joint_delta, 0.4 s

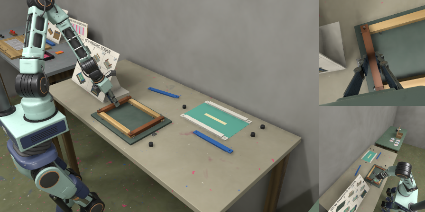R joints -41 28 -39 143 123 17 -113, 432 23 48, 40 0 -92, 0 -100 0, 23. Torso joints 391. Base. Camera -310 -1213 879, 56 65 -52, 74 -67 -4

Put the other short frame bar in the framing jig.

R530499529489461488532478 B500500500
